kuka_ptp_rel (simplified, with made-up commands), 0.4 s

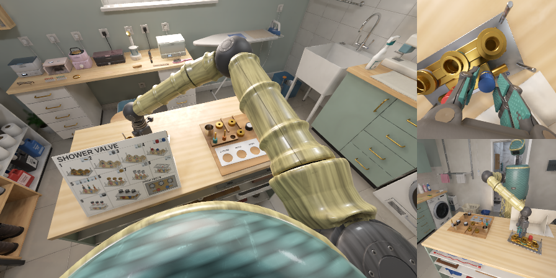R joints 101 5 55 86 -74 -58 -51, 735 147 922, 0 -1 -100, -82 -57 1, 40. Torso joints 771. Base. Head -16 50. Camera 124 -21 1615, 61 -17 -77, -27 -96 0

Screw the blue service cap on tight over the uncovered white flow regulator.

PTP_REL {A1 -1.83, A2 1.17, A3 2.55, A4 0.07, A5 -2.91, A6 -2.06, A7 -43.79}
